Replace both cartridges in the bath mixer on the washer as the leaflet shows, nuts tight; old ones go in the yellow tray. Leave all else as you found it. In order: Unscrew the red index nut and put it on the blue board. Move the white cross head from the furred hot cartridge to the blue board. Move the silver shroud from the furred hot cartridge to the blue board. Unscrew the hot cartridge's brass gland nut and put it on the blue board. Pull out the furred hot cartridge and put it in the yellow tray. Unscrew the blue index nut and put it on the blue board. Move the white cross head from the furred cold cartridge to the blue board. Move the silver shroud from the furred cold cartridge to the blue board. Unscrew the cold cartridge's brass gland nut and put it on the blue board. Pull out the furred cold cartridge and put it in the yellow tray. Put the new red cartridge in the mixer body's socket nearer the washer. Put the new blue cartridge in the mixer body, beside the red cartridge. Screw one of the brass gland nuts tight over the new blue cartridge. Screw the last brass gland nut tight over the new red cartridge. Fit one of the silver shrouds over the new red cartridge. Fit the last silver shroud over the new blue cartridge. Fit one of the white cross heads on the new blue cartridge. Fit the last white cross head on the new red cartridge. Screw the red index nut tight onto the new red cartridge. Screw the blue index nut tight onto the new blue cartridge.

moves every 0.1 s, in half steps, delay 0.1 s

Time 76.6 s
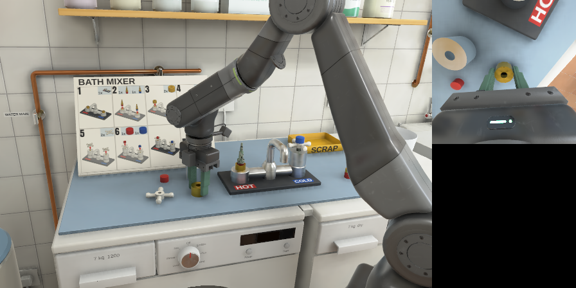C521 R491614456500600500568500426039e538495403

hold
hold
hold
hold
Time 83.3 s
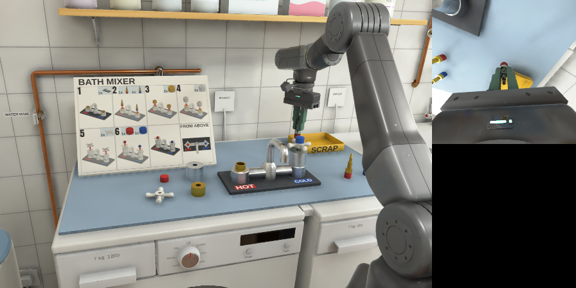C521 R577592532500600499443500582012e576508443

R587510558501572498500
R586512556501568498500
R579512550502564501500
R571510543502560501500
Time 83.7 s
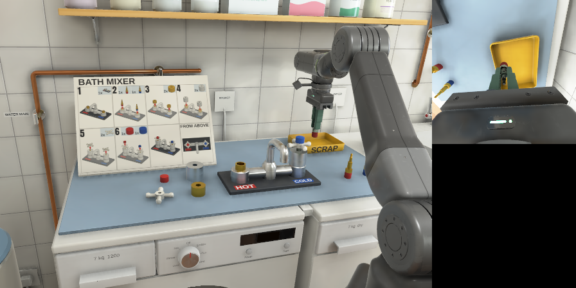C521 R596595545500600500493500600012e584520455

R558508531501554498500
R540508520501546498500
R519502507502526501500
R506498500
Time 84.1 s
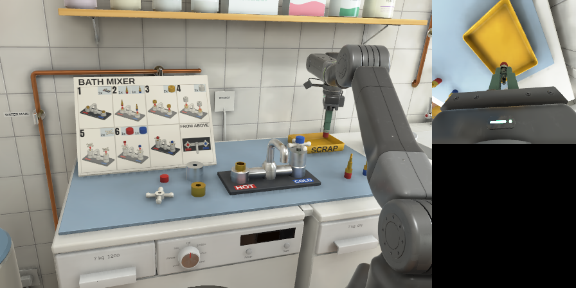C521 R605597551500600500526500597012e589528460

hold
hold
R501520496
R501542496
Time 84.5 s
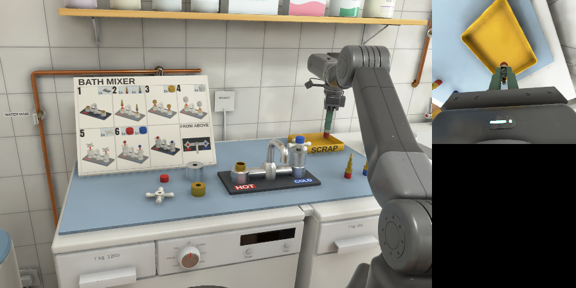C521 R605599551500600500526500597012e589528460

R501544498
R499532498
R499516496
hold
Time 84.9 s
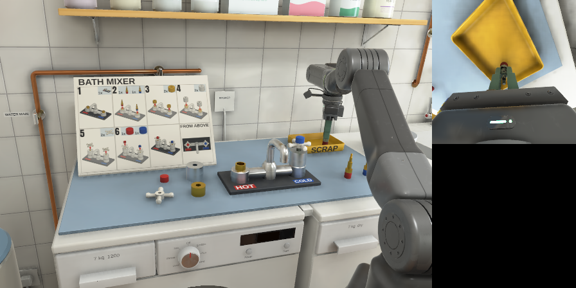C521 R605607551500600500526500597012e589530461

hold
R501500498500500500524
hold
hold
hold
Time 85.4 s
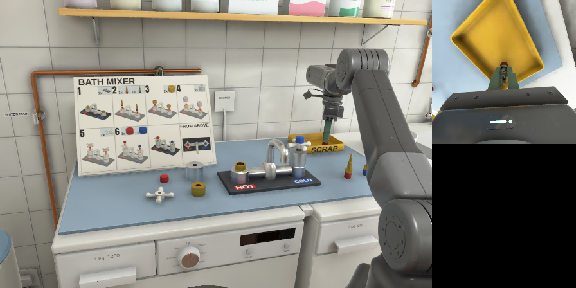C521 R605607551500600500526500597035e589530461

hold
hold
R501482498
R501454498
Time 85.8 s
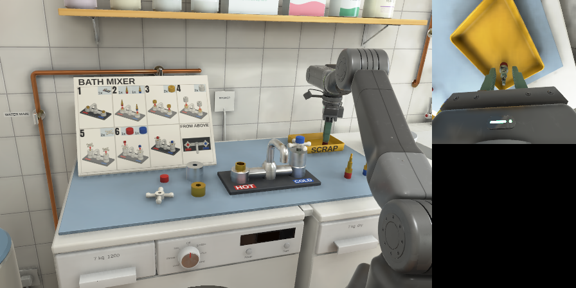C521 R605606551500600500526500597036e589530461

R501436496
R499434496
R492444485500504500508
R479458465500512500500
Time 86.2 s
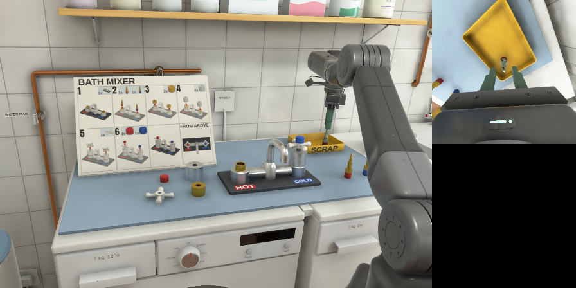C521 R604593550500600500527500596036e588525458

R465466442500518500500
R454470422500520500500
R448474412500524500500
R447476410498526499500
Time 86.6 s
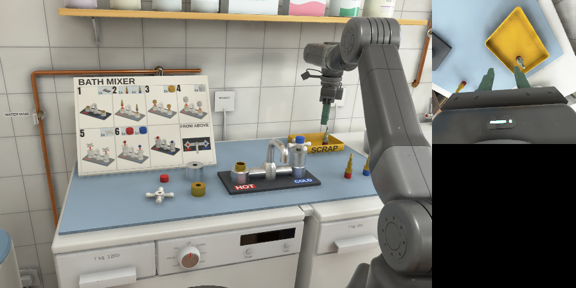C521 R595586535500600501542499591044e584507444

R444480411498526499500
R444480411500528500500
R444480411500528500500
R444482411500528500500
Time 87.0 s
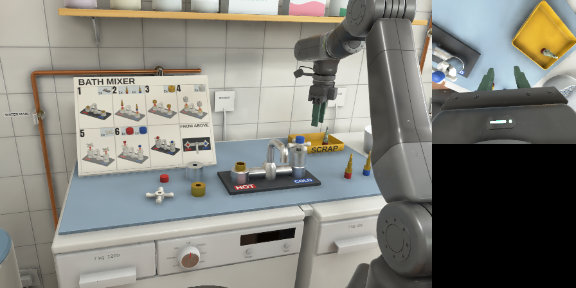C521 R582582515500600500560499580044e579494427

R445484409499528502500
R445484409499528502500
R448486414498526499500
R452490422498524499500
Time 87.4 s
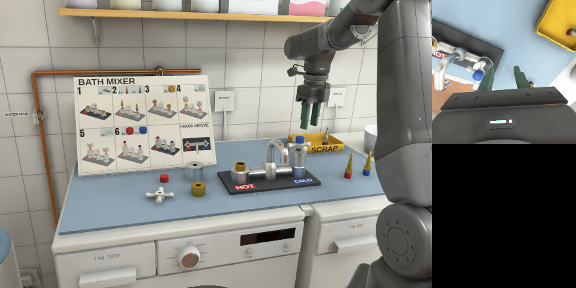C521 R570579496500600500576500565044e577485410

R462494437500522500500
R472500452500520500500
R484502470499514502500
R493502488
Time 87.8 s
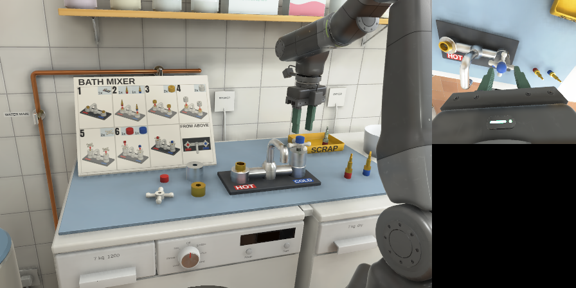C521 R564579485500600500585500553044e576482402

hold
hold
hold
R499512498
R499526498
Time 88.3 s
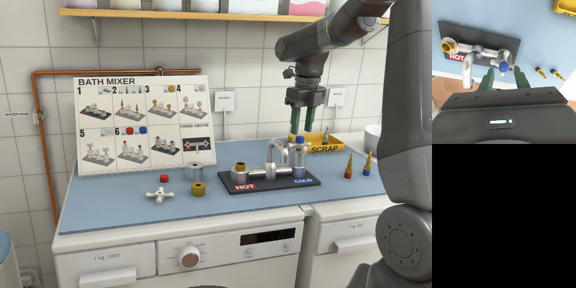C521 R563580485500600500585500553044e576482402

R499528498
R501522498
R501512496
hold
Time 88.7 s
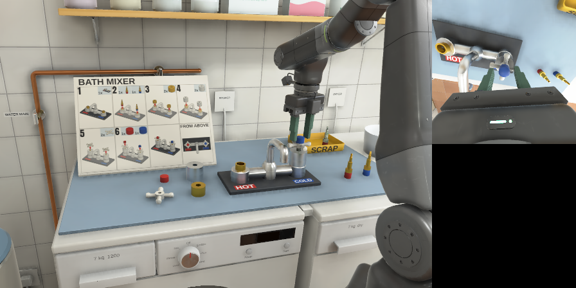C521 R563586485500600500585500553044e575483404

hold
R501498498500500500460
R501498498500500500460
R499498498500500500460
hold
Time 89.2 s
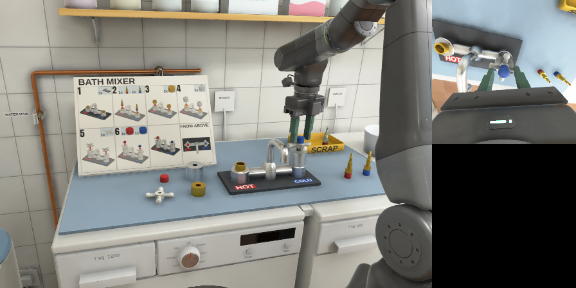C521 R563586485500600500585500553038e575483404

R501498498500500500462
hold
hold
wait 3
R499500498500454500500
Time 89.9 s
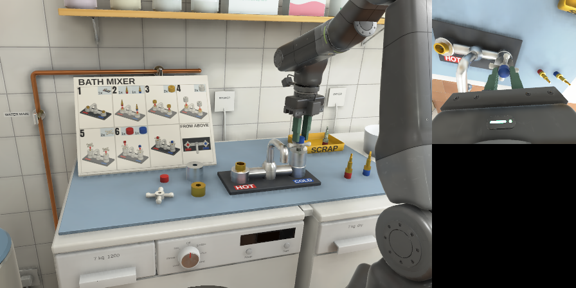C521 R563586485500600500585500553025e575483404

R499500498500408500500
R499500498500392500500
R499500498500392500500
R499500498500392500500
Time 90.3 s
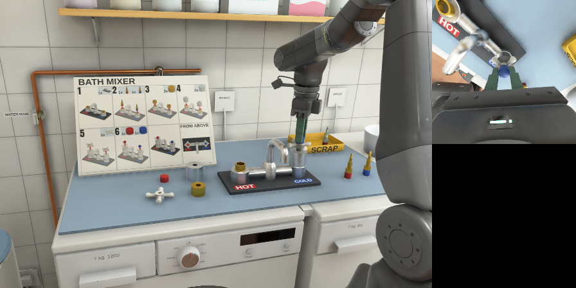C521 R563586485500600500525500597025e575483404

R499500498500390500500
R499500498500390500500
R499500498500392500500
R499500498498392499500
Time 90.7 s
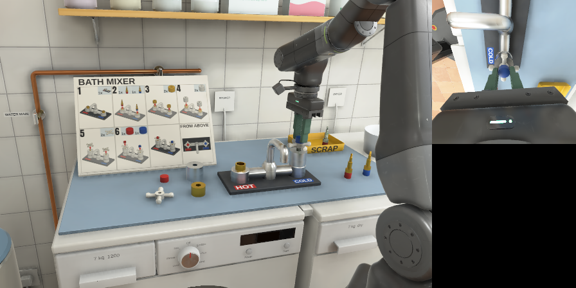C521 R563586485500600500444500583025e575483404

R499500498500390500500
R499500498500390500500
R499500498500392500500
R499500498500392500500
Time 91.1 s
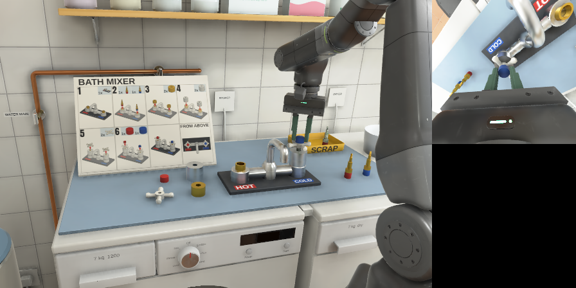C521 R563586485500600500401500514025e575483404

R499500498501392498500
R499500498501390498500
R499500498500390500500
R499500498501392498500
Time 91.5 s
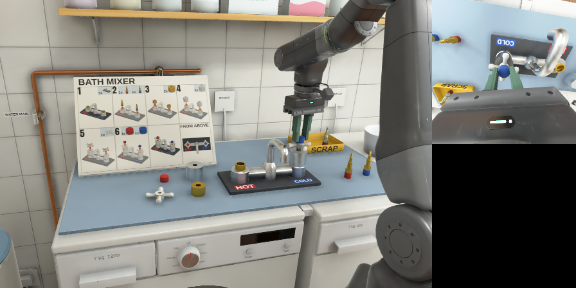C521 R563585485500600500424500436025e575483405

R499500498501392498500
R499500498500392500500
R499500498500390500500
R499500498500390500500
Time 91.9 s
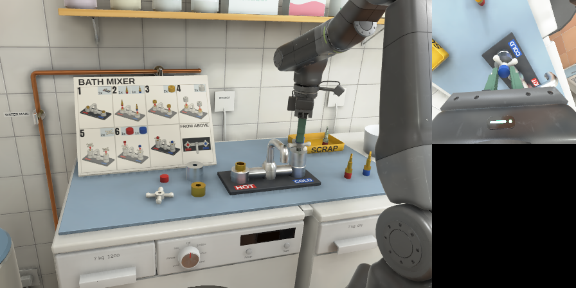C521 R563585485500600500497500400025e575483405

R499500498500392500500
R499500498500392500500
R499500498500392500500
R499500498500392500500
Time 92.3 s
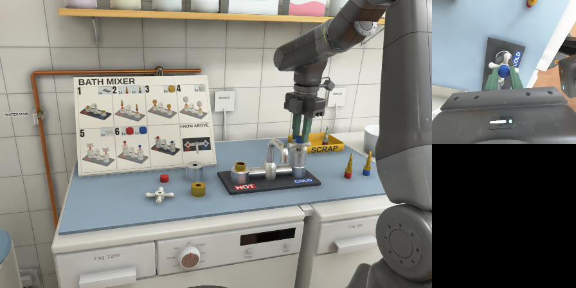C521 R563585485500600500572500430025e575483404

R499500498500390500500
R499500498500390500500
R499500498500400500511
R499500498500438500500
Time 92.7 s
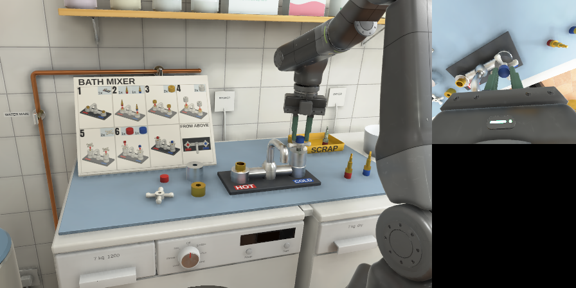C521 R563585485500600500600500504025e575482404

R499500498500478500500
hold
R501500498500508500500
R501500498500546500500
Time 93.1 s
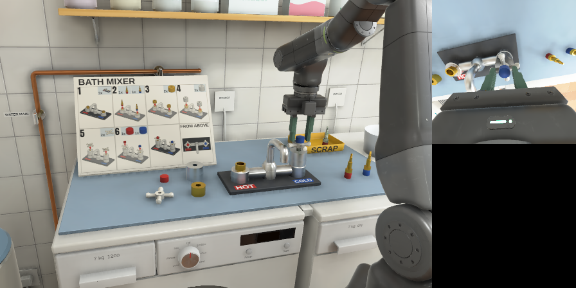C521 R563586485500600500599500512036e575483405

R501498498500586500500
R501498498500604500500
R501498498500606500500
R501498498500606500500
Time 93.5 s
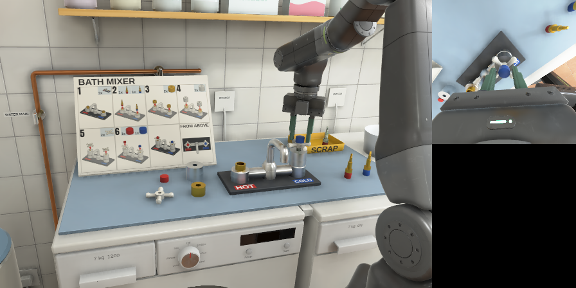C521 R563586485500600500582500443036e575483405

R501498498500606500500
R501498498500604500500
R499498498500604500500
R499498498501606498500
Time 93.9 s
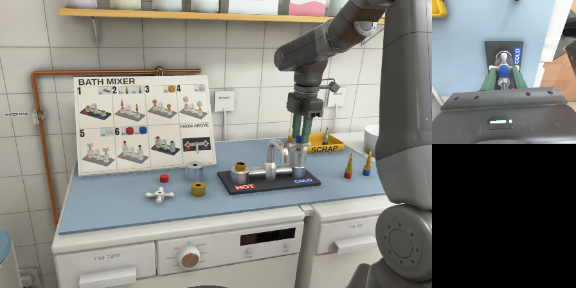C521 R563586485500600500515500401036e575483405

R501500498501606498500
R501500496500606500500
R501498496500606500500
R501498498500606500500
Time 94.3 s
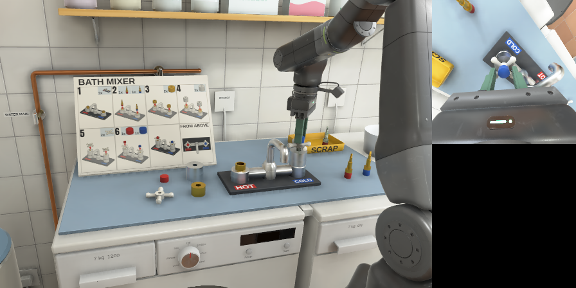C521 R563586485500600500438500421036e575483405

R499498498500604500500
R501500498500604500500
R501498498502606501500
R501498498502606501500
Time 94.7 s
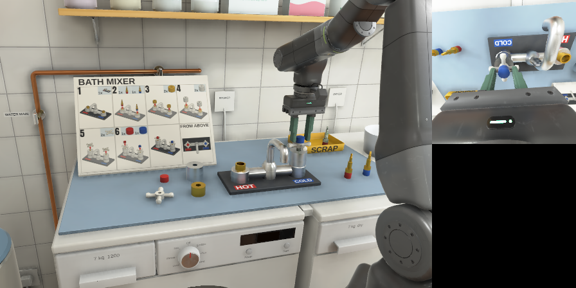C521 R563586485500600500400500491036e575483405

R499498498500606500500
R499500498500606500500
R501500498500606500500
R501498498500604500500
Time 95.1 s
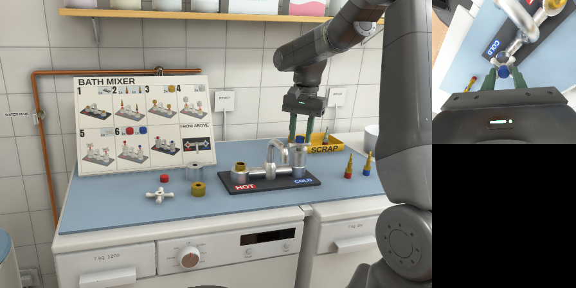C521 R563586485500600500425500566036e575483405

R501498498500598500500
R499498498502560501500
R501498498502520501500
hold
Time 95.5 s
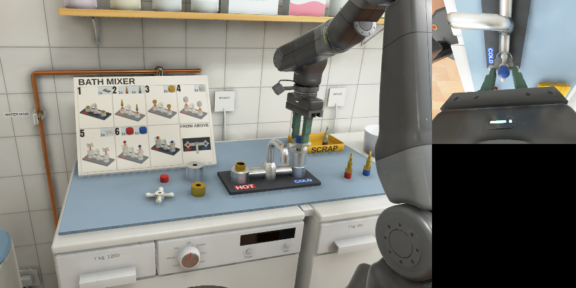C521 R563586485500600500463500593036e575483405

R501500498500500500464
hold
hold
R499498496
hold
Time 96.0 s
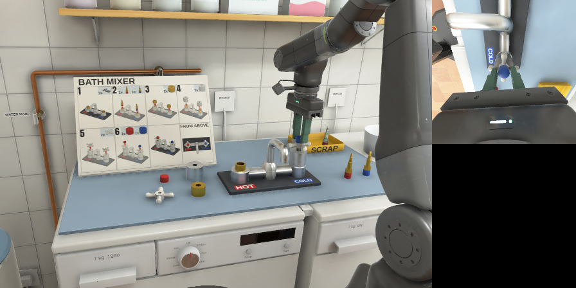C521 R563586485500600500463500593025e575483405

hold
R499498498500492500500
R499498498500454500500
R499498498500416500500
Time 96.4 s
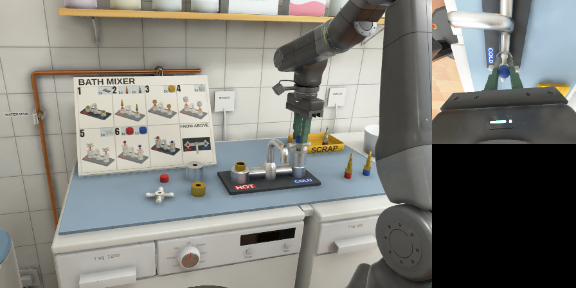C521 R563586485500600500449500586025e575483405

R499498498500398500500
R499498498500394500500
R499498498500394500500
R499498498500394500500
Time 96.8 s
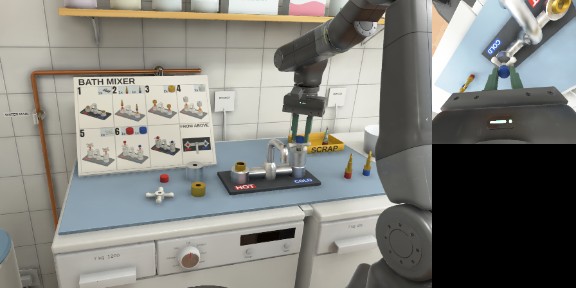C521 R563586485500600500403500524025e575483405

R499498498500394500500
R499498498500394500500
R499498498500394500500
R499498498500396500500
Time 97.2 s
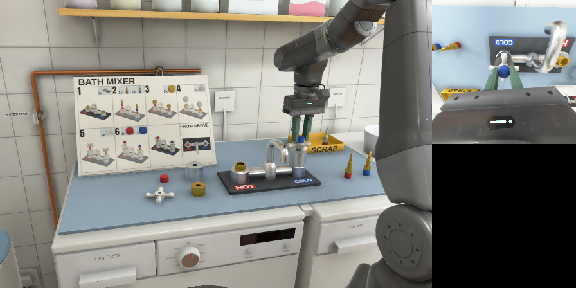C521 R563586485500600500416500446025e575483405

R499498498500396500500
R499498498500394500500
R499498498500394500500
R499498498500394500500
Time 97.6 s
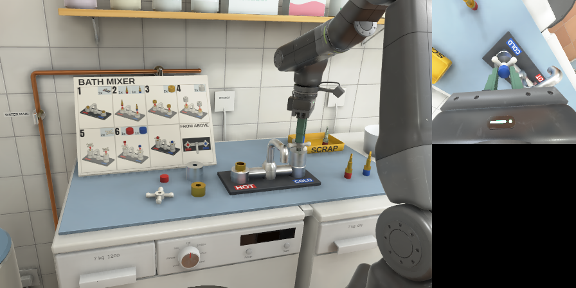C521 R563586485500600500481500402025e575483405

R499498498500394500500
R499498498500394500500
R499498498500394500500
R499498498500394500500
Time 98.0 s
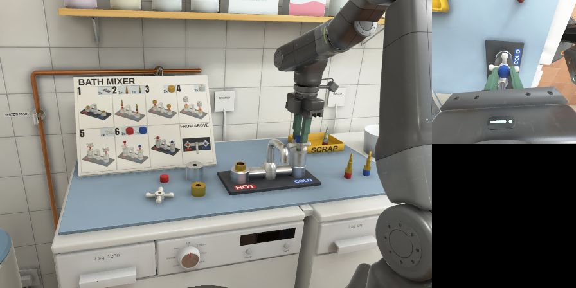C521 R563586485500600500559500419025e575483405

R499498498500396500500
R499498498500396500500
R499498498500394500500
R499498498500400500511
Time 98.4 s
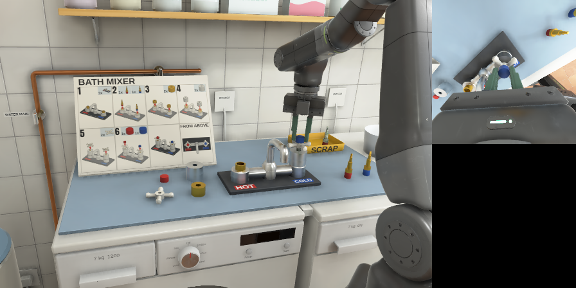C521 R563586485500600500599500487025e575483405

R499498498500440500500
R499500498500480500500
hold
R501498498
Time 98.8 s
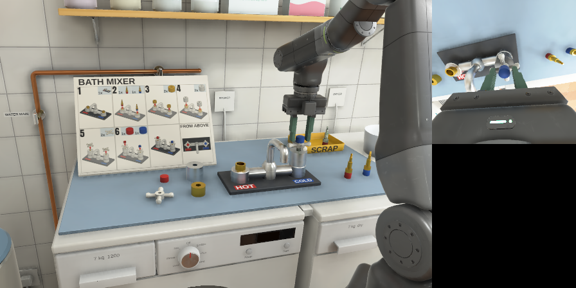C521 R563586485500600500599500514036e575483405

hold
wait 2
R501498498500546500500
R501498498500590500500
R501500498500604500500
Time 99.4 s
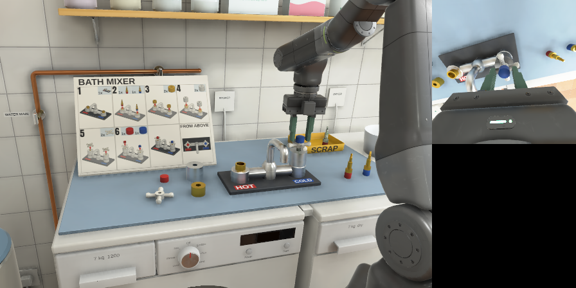C521 R563586485500600500599500490036e575483405

R499500498500606500500
R499498496500606500500
R501498496501606498500
R501498498501606498500
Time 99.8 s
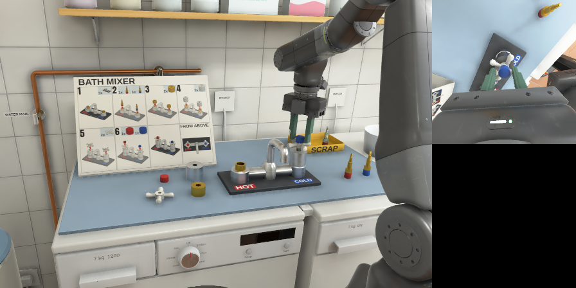C521 R563586485500600500561500421036e575483405

R499500498500604500500
R501498498500604500500
R501498498500606500500
R501498498500606500500
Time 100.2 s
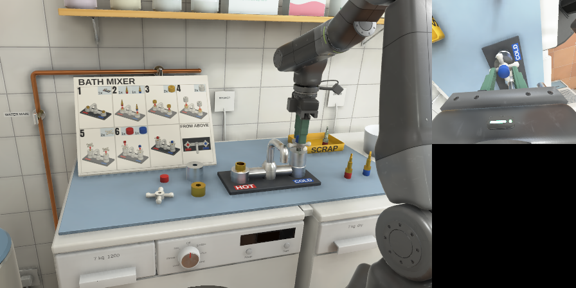C521 R563586485500600500485500401036e575483405

R501500498500606500500
R501500498500606500500
R499498498500606500500
R499498498500604500500
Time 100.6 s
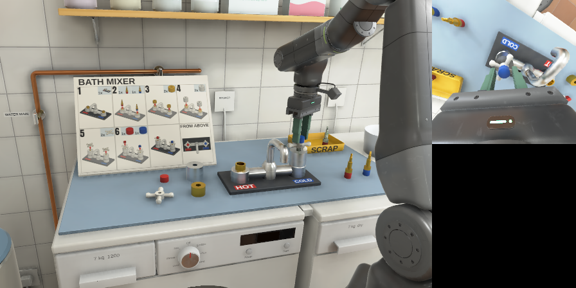C521 R563586485500600500417500444036e575483405

R501498498500604500500
R501498498501606498500
R501498498501606498500
R499498498502606501500
